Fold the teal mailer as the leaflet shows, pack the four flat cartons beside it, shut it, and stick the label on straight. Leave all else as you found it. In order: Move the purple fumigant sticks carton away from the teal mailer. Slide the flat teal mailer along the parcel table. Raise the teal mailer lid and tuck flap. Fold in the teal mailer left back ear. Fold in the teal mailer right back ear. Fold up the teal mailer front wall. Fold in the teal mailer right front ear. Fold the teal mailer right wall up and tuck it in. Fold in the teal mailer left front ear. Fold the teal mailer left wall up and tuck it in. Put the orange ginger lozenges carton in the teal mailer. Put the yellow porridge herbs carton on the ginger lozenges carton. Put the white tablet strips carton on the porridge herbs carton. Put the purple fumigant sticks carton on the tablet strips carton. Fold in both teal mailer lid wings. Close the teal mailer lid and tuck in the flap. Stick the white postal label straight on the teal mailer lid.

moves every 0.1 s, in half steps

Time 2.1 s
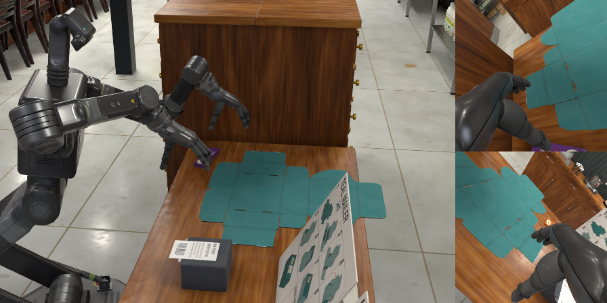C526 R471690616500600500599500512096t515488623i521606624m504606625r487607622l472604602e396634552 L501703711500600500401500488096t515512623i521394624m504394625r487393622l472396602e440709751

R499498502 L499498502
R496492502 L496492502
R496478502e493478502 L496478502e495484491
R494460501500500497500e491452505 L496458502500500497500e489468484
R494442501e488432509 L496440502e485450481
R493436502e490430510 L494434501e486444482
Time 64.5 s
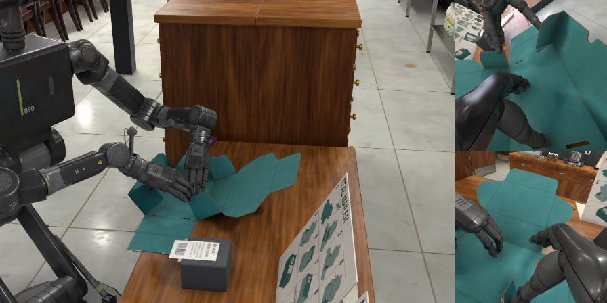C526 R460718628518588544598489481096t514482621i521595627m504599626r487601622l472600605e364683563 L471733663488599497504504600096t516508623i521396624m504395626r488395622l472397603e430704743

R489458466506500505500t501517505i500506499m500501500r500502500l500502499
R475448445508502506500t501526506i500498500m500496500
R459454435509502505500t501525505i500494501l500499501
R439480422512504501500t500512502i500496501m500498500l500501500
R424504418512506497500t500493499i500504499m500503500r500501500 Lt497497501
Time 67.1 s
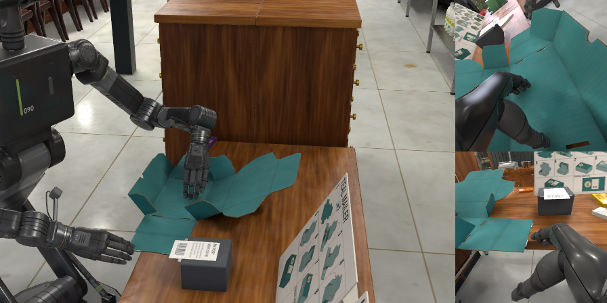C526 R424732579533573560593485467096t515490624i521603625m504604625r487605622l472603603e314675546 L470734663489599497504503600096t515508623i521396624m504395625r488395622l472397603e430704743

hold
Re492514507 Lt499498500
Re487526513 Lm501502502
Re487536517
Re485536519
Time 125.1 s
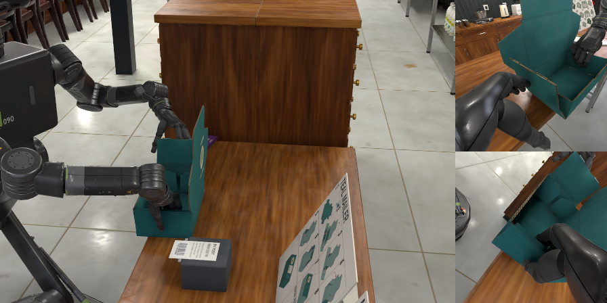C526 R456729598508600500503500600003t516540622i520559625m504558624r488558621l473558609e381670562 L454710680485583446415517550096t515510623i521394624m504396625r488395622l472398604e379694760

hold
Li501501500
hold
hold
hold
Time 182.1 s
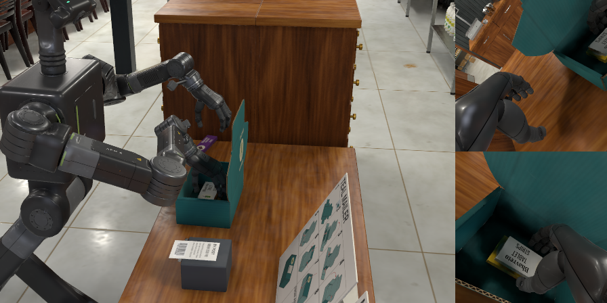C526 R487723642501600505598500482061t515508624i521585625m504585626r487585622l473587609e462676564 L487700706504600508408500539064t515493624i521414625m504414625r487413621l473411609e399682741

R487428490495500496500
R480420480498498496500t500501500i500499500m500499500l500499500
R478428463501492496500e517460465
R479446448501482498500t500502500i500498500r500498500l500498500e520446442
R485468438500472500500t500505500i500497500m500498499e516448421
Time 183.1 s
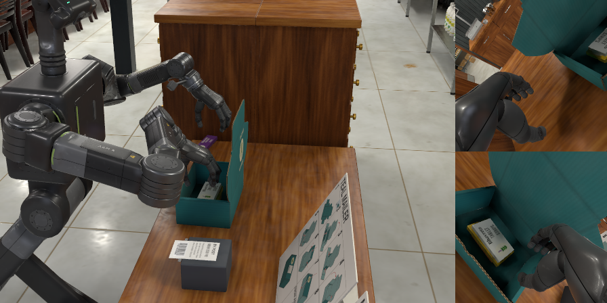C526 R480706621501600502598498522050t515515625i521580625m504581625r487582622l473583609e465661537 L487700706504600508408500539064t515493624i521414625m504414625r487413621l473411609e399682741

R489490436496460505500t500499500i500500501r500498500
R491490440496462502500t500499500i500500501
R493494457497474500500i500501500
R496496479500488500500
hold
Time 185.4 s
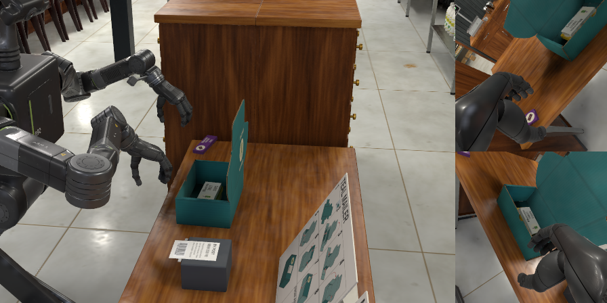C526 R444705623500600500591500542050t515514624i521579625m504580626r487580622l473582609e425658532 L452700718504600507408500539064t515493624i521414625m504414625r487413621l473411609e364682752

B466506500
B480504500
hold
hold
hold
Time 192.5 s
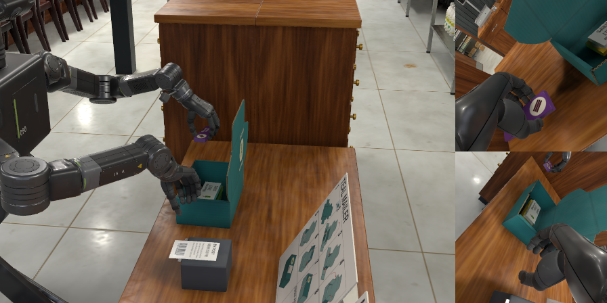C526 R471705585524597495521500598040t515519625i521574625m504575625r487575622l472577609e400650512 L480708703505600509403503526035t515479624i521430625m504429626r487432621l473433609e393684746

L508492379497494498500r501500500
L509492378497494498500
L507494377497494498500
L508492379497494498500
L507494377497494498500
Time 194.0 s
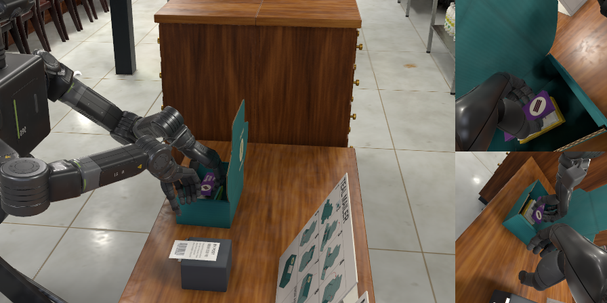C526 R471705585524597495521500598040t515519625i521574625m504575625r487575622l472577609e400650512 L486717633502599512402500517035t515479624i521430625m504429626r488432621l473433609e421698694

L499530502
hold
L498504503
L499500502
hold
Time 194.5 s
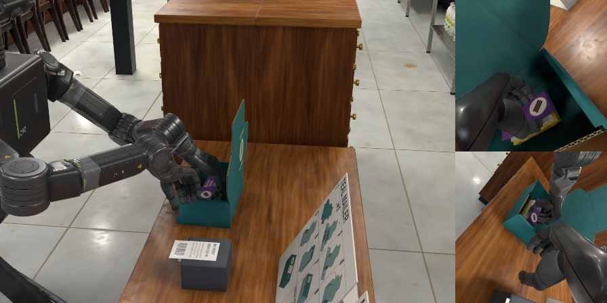C526 R471704585524597495521500598040t515519625i521574625m504575625r487575622l472577609e400650512 L486722633502599512402500517035t514479624i521430625m504429626r487431621l473433609e419699694

hold
Lt501485497r500501500
R499498504
hold
R499498504
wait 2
Lt502476494i500512497m500509497
L499500502t502477494m500508497r500501500
Lt501492499i500504499m500503499
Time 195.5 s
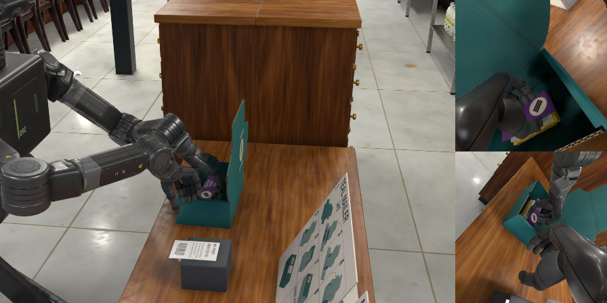C526 R471705586524597495521500598040t515519625i521574625m504575625r487575622l472577609e400650512 L486722633502599512402500517034t515479624i521430625m504429626r487431621l473433609e419699694

Lt500501500i500499500m500499500r500499500l500499500
Lt500502500i500498500m500498500l500498500
Lt500502500i500498500m500498500r500497500l500497500
Lt500502500i500498500m500498500r500496500l500497500
Lt500505500i500495500m500494500r500492500l500493500
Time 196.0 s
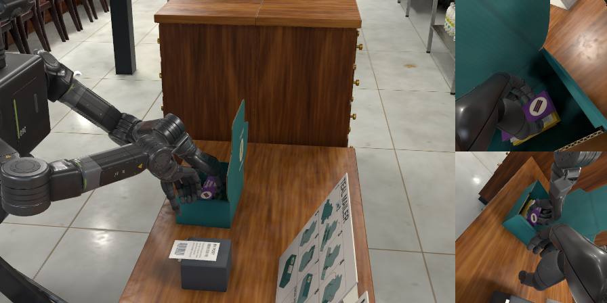C526 R471705586524597495521500598040t515519625i521574625m504575625r487575622l472577609e400650512 L486722633502599512402500517040t515482624i521427625m504427626r487429621l473430609e419699694

Lt500507500i500493500m500492500r500489500l500489500
Lt500505500i500494500
Li500496500m500497499r500495501l500493500
Ll500496500
hold
hold
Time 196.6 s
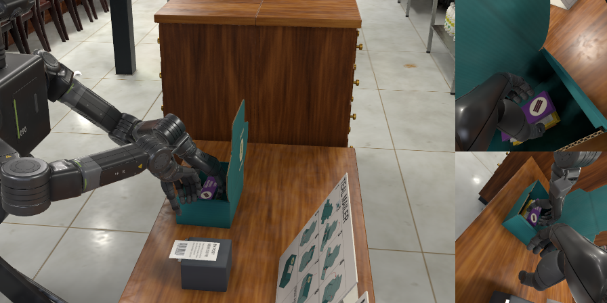C526 R471705586524597495521500598040t515519625i521574625m504575625r487575622l472577609e400650512 L486722633502599512402500517054t515488624i521419625m504419625r487418622l473417609e419699694

Lt500499500
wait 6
L498500503
hold
hold
hold
L497464513494500501500
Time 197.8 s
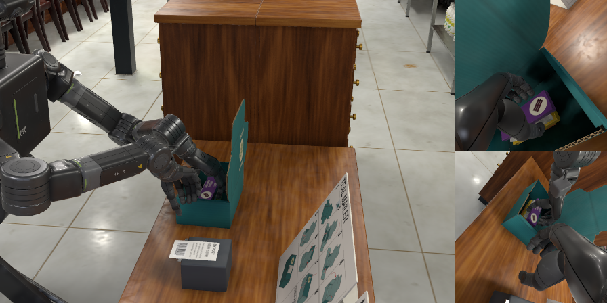C526 R471705586524597495521500598040t515519625i521574625m504575625r487575622l472577609e400650512 L486722633502599512402500517053t515487624i521419625m504419625r487418622l473416609e419700694

L495434529489500501500
L497420556480500502500
L498438577475500503500e487488569
L504458599471500505500
R500498510 L506468613468500505500
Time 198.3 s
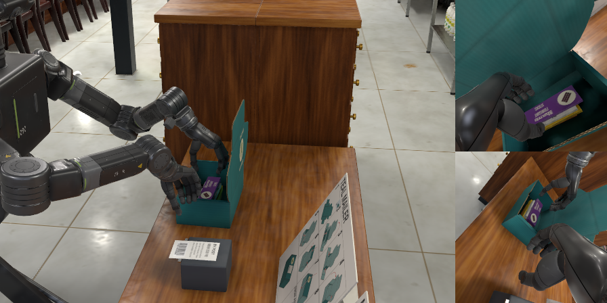C526 R471704586524597495521500598040t515519625i521574625m504575625r487575622l472577609e400650512 L486709646500600496402500517053t515487624i521419625m504419625r487418622l473416609e418697706

R507502546500496497500 L508476620467500507500
R515506588499492494500 L510474621467500507500t500501500
R520510617499488492500 L515472621465500506500
R520514617499488492500r500499500l500499500e561506578 L520470617465500506500t500502500i500498500m500499500r500499500l500499500
R516526596498490493500t500505499i500497499m500499499 L526468614465500506500
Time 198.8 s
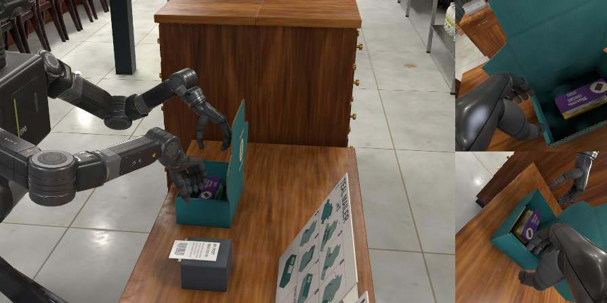C526 R475707607529596496514500599040t515519625i521574625m504575625r488574622l472576609e410652524 L490702675494594467402500518054t515488624i521418625m504419625r487418622l473416609e408696725

R512538570499494494500t500502500i500497500m500498500r500497500l500498500 L531466610462500506500t500502500i500497500m500497500r500498500l500498500
R505556539t500505500i500497500l500497500 L536464607462498506500m500498500
R501564516t501514497i500493499m500496499r500494500l500494500 L541462603462498506500t500502500m500498500r500498500l500498500
R499554502t500503500i500497500m500496500l500496500 L549468584465500506500
R498534499t500503500i500496500m500495500r500495500l500495500 L559476561468500505500
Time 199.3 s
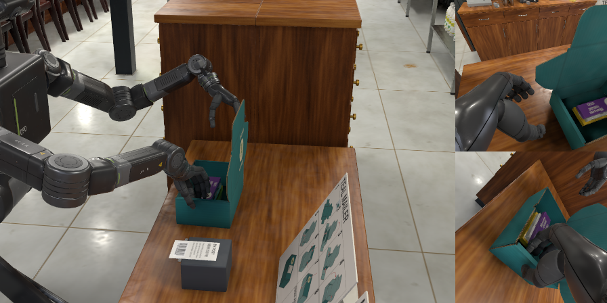C526 R477720614530595496512500599025t515529623i521568625m504570625r488568622l472571609e414658532 L499694697489580440402500518059t514490624i521416625m504416625r487416622l473413609e409689730

Rt499499502i500498501r500495500l500495500 L578490520472500504500
R497504498i500496500m500496500r500495500l500495500 L586500491478498503500
Rt500503500i500496500m500495500r500495500l500495500 L562506475
R497498498t500505500i500495500r500494500l500495500 L529502485496498502500
Rt500506500i500496500m500495500r500494500l500495500
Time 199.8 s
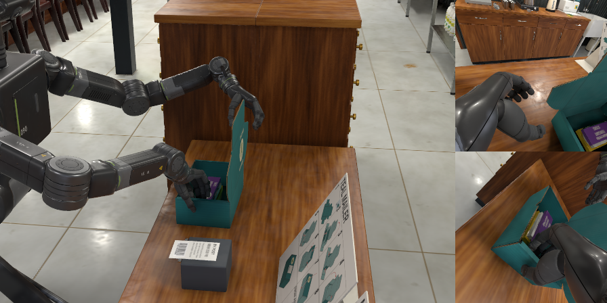C526 R477721614530595496512500599016t515531625i521562625m504564625r488561622l472563609e414659532 L513694696487570430402500517059t514490624i521416625m504416625r487415622l473413609e422681722

Ri500495500m500495500r500494500l500495500
Rt500505500i500495500m500495500r500494500l500495500 L496496499501500498500
Rt500500499i500495500m500495500r500494500l500494500
Rt500500499i500495500m500495500r500495500l500494500
Ri500494500m500495500r500499499l500495500
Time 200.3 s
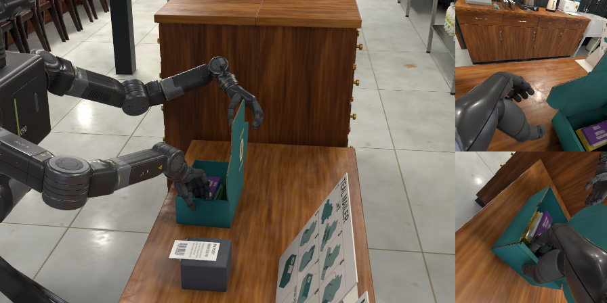C526 R477721614530595496512500599008t515532624i521556626m504556625r487553623l472555609e414659532 L513694697488571430402500517059t514490624i521416625m504416625r487415622l473413609e422681722

R500502497i500499500m500495500
R498508496m500495500
R498516496t502515495i499492496m500498498r500498499l500497500
R497520498t503528489i499484493m500495496
R497516498t505536483i499480491m501492494r501496498
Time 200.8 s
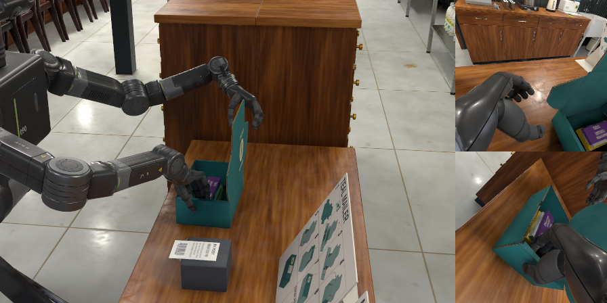C526 R477722614531595497512500599004t515534624i521553625m504553624r487553621l472552610e414660532 L513694697488571430402500517059t514490624i521416625m504416625r487415622l473413609e422681722

R497514498l501498499
Rt505534484l502498499
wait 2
Rm500492497l502497499
hold
L500496497
L501496496
hold
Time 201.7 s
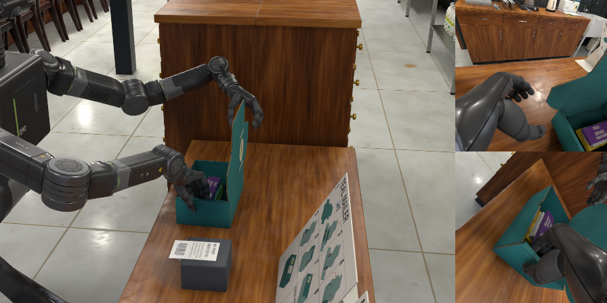C526 R477722614531595496512500599003t514535624i519553625m505553625r488553621l472551609e414660533 L513694696488571430402500517059t514490624i521416625m504416625r487415622l473413609e422681721

L500498497
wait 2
L488502463
L476506433
L460508428
L449504458
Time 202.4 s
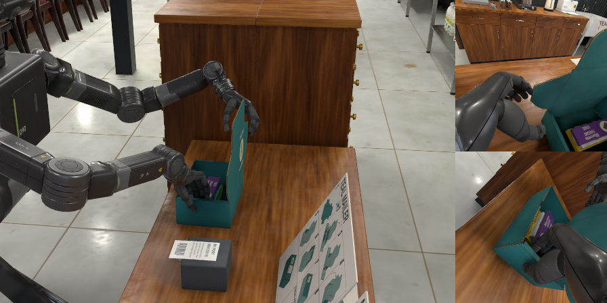C526 R477722614531595497512500599003t514535624i519553625m505553625r488553621l472551609e414660533 L508695687488571431401500517059t515490624i521416625m504416625r487415622l473413609e418687720

L437500484
L432500496
L430498496
L431498487
L438498469i500502500
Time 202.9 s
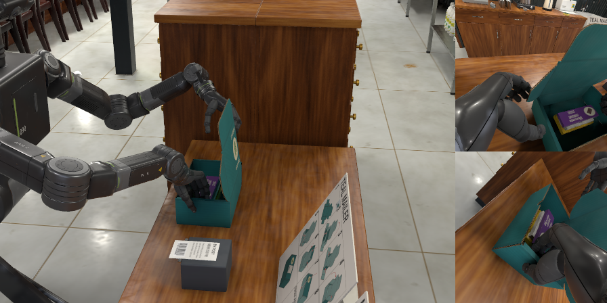C526 R477722615531595496512500599003t514534624i519553625m505553625r488553621l472551610e414660533 L495695685489571431401500517061t515490624i521413625m504416625r487415622l473413609e406696726

L450498454i500503500
L468498440i500504500
Rm500493496r500498499 L479498436t500498500i500501500m500502500r500502500l500502500
L479490461508498496500t501493500i500504500
L471480495517494491500t501490499i501505500m500503500r500504500l500504500
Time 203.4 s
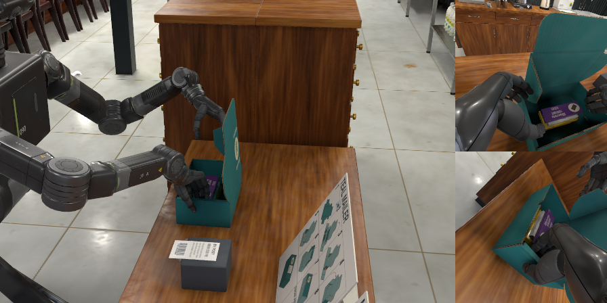C526 R477722614531595497512500599003t514534624i519553625m504553624r488553621l472551610e414660533 L486694674490573433401501516055t515487624i520416625m504417625r487417622l473415609e402700725

L466472524524492486500t501489499i501507500m500503500
L464470530524494486500t500490499i501507500m500504500
L477480520515496491500t499504500i500502500m500502500
Lt499507501
L498498499
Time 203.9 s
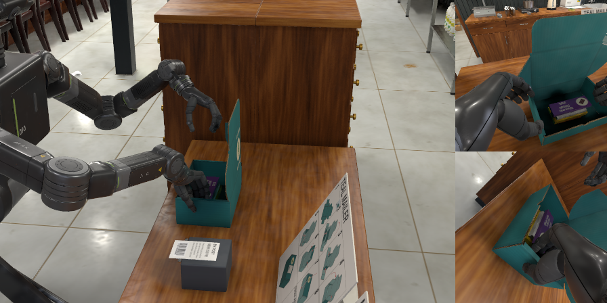C526 R477722615531595496512500599003t514534624i519553625m504553624r487553621l472552610e414661533 L481690680499581442401507512048t515484624i521421625m504421625r487419622l473418609e397698732

hold
hold
L502504497506514492500r500501500l499501500
L505508494514526485500t501499500
L506512492518536481500i500501500m500501500l500501500
L506510489518536481500i501500500m500499500r500501500l500501500
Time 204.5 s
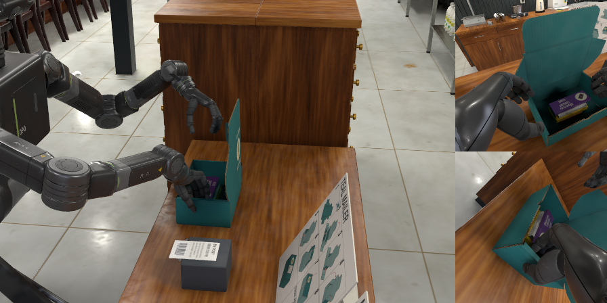C526 R477722615531595496512500599003t514534624i519553625m504553624r487553621l472552610e414660533 L481692679497585448404513526049t515485625i521421625m504421625r487420622l472419609e398697732

L505512491516538479500t500495499i500502500m500501500
L505510491516536479500t500499500i500500501m500500501r500501500
L505512491516536479500t500496500i500502500m500502500
L503512490518536481500t500501500i500501500r500501500l500501500
L503512490516538482500
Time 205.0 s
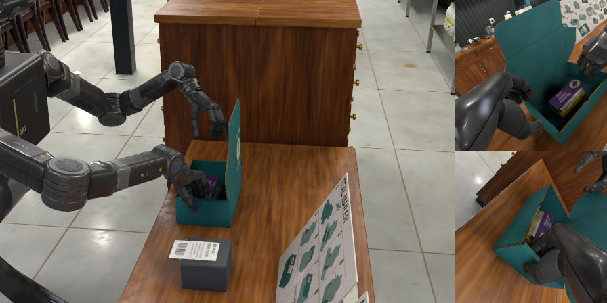C526 R477722615531595496512500599003t514534624i519553625m504553624r487553621l472552610e414660533 L482695678498592460419522555044t515482624i521423625m504422625r487421622l472419609e401695731

L503512490516536482500m500501500r500501500
Rt507534484i501483492m500494497l501496498 L505510491516536479500
L505512491516536479500r500501500l500501500
L503512490516538479500
L503512490518536481500r500501500
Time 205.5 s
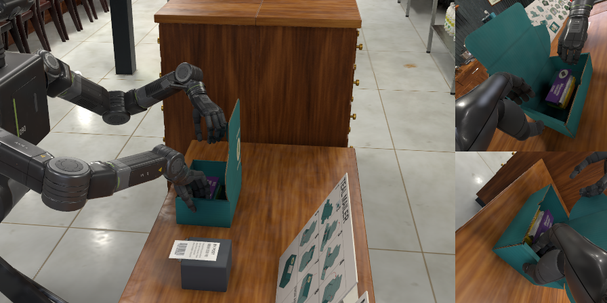C526 R477722615531595496512500599003t514534624i519553625m504553624r487553621l471551609e414660533 L483698677502596471441524577045t515483624i521423625m504423625r487422622l472421609e405693730

L502512491518536481500t500496500i500502500m500501500
L503512492518536481500t500499500i500501500r500501500l500501500
L502512491515538481500t500495500i500503500m500501500
L502512491515536481500t500501500i500501500m500501500r500501499
L502512491516536479500
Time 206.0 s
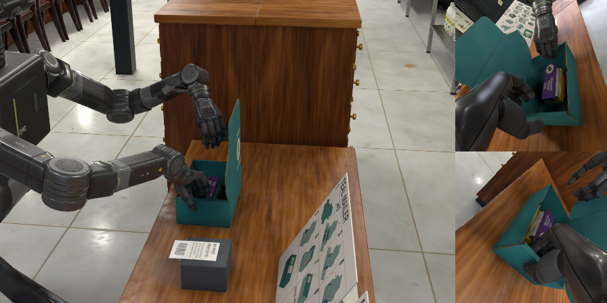C526 R477722615531595496512500599003t514534624i519553625m504553624r487553621l471551609e414660533 L484701675511598482470520593041t515480624i521425625m504424625r487423622l473422609e409691728

L502514491518536481500t500501500m500501500r500501500l500501500
Rl503497499 L502512491518536481500
L502514491516536482500t500501500r500501500l500501500
L502514491518536481500t500496500i500503500m500501500
L501518493516536482500t500498500i500502500m500502500r500502500l500502500
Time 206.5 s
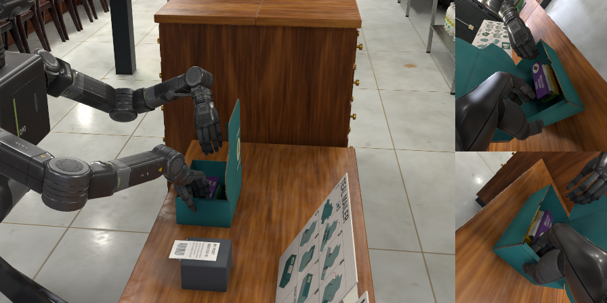C526 R477722615531595496512500599003t514534624i519553625m504553624r487553621l472552609e414660533 L485705674524597491504508600041t515482624i521426625m504425625r487425621l473423609e413689726

L501528496513530483500t500495500i500502500m500501500
L501540496510522487500t500499500i500502500m500502500r500502500
L501556496505512494500t500496500i500503500r500503500l500503500
Rt505526490i501486494m500496498r500499500 L500564497t501488498i500507499m500504500r500507500l500507500
R498510496t502509497i501495498m500498499l501499500 L498556499t500496500i500504500m500504500r500505500l500504500
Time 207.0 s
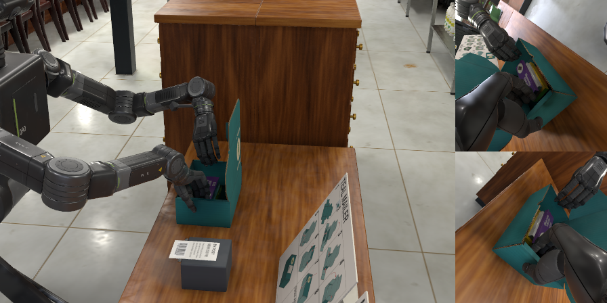C526 R477722615531595496512500599004t514534624i519553625m504553624r487553621l472552609e414660533 L486716673530595494521500598031t515475624i521431625m504428625r487429622l473427609e412691725

R498508496t500499500i499500500m500501500r500501500l500501500 L498536499t500497500i500504500m500505500r500505500l500505500
R498506496t500499500i499501500m500501500r500501500l500502500 L498516499t499500501i500503501m500505500r500505500l500505500
R498502496t500499500i499502500m500502500r500502500e500492497 Li500504500m500505500r500505500
R498494496500500500500t500498500i500502500m500503500r500503500l500502500 Lt500497500i500505500m500505500r500505500l500505500
R498486496i499503500m500503500r500503500l500503500 Lt500496500i500506500m500505500r500505500l500505500
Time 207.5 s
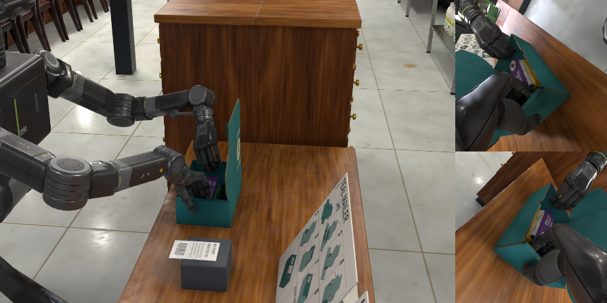C526 R477723614530595496512500599009t514532624i519556625m504556625r487555621l472554610e414659533 L486721673530595493521500598019t515471624i521437625m504436625r487437622l473434609e410693724

R497480498500500503500t500493500i500511499m500510500r500509500l500509500 Lt500496500i500505500m500505500r500505500l500505500
R498474499502500507500t501498500i501507499m500505500r500505500l500508500 Lt500496500i500505500m500505500r500505500l500505500
R500468500502502514500t501494500i502509500m500509500r500510500l500509500 Lt500496500i500501500m500505500r500505500l500505500
R503462500502504520500t501498501i502503501m500504501r500505500l500507500 L498498499t500496500m500505500r500505500l500505500
R503458500503504522500t500492501i501508501m500509501r500510501l500512500 Lt500496500m500505500r500506500l500505500
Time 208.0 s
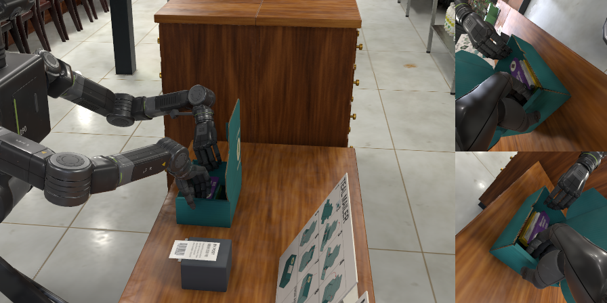C526 R477717614523597497513500599026t515526624i520566625m504566625r487566621l472565610e415657534 L486721673530595493521500598008t515465624i521441626m504443626r487444622l472442609e410693725

R502458497504504524500t500497500i501503500m500503500r500503501l501506500 Lt500498499i500503499m500501499r500501499l500504500
R502460491506508522500t500493500i500507500m500507500r500507500l501509499 L498502499t501485495i500510497m500504498r501504498
R502464484510514520500t500499500i500501500m500501500r500501500l500501499 L498508499t503472487i499516494m500507496r501506498
R501472476512524517500t500494500i500506500m500506500r500506500l500506500 L498514499t504466483i499519492m500510495r501505498
R501478470516532515500t500499500i500502500m500502500r500502500l500502500 L498522499r501505498
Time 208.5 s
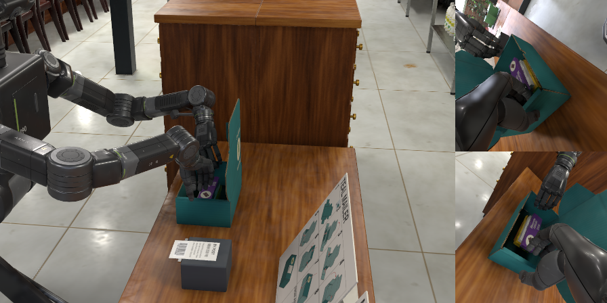C526 R477709612506600502522497597038t515519625i521573625m504573625r487573622l472575609e416655534 L486721673531595493521500598004t515463624i522444625m504444625r487445622l472446609e410693724

R501484466517536513500t500495500i500506500m500506500r500506500l500506500e478496460 L498522499t504467483i498518492r501506497l500501500
R503488464517538513500t500499500i500502500m500502500r500502500l500502500 L496522499r501505498
R503488464517538513500t500497500i500504500m500504500r500504500l500504500
R503486467517538513500i500501500m500501500r500502500l500502500 Ll501502499
R501486466519538512500i500502500m500502500r500503500l500502500
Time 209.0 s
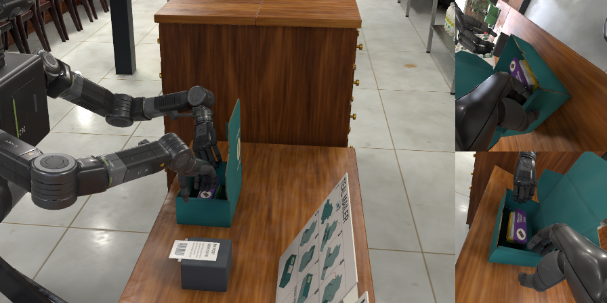C526 R477706605498599515551488585048t514515625i521578625m504578625r487579622l473581609e410655525 L486722673532595493521500598003t515463623i521444625m503445624r488445622l472446610e410694724

R501488466517536513500t501498500i500502500m500502500
R501488466517536513500l500501500
R502488468517536513500t500498500i500502500r500501500l500501500
R502486468517538513500t500499500l500501500e473486469
R502486471517538513500t500498500m500501500r500502500l500502500e475482470
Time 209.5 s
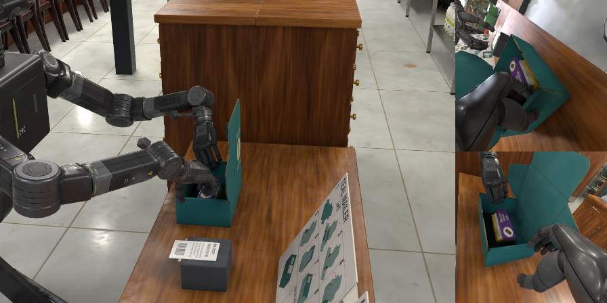C526 R477703597494595531575484564052t515513625i521581625m504580625r487581622l473583609e403654517 L486722673532595493521500598003t515463623i521444625m503445624r488445622l472447609e410693724

R502484471516538512500t500499500i500501500
R501488473517538513500t500499500i500501500m500502500
R502484471517538513500t500499500
R504484472517536513500i500501500r500501500l500501500
R502484474517536513500t500499500i500501500
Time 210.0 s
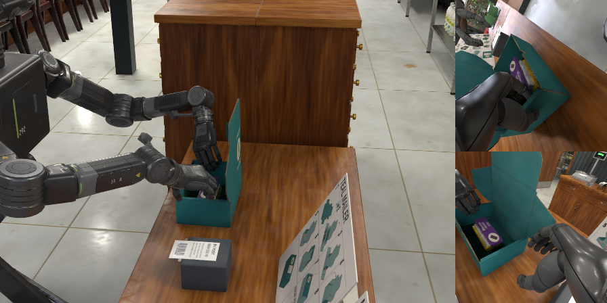C526 R477699591497589545592485536055t515512625i521582625m504582625r487582622l473585609e398650510 L486722673532595493521500598003t515463623i521444625m503445624r488445622l472447609e410694724

R502484474517538513500t500498500i500502500m500501500r500501500l500501500
R504482475517538513500i500501500
R506484476517538513500i500501500m500502500r500502500l500501500
R504484478517536513500i500501500
R507484478517536513500t500499500l500501500
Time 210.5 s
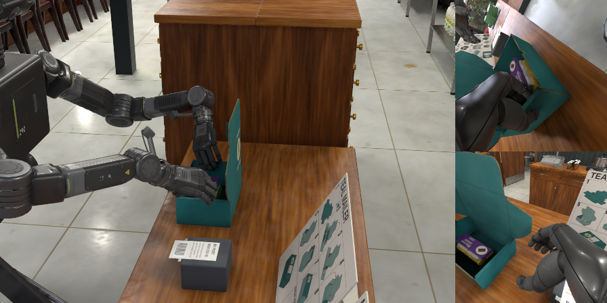C526 R478695586503582558600493505058t515510625i521583625m503584625r487584622l473586609e393648506 L486722673532595493521500598003t515463623i521444625m503445624r488445622l472447609e410694724

R519486482519534512500i500501500e494496495
R537490485518530509500
R568498494519518505500
R588506500519508502500
R572508505513502500500
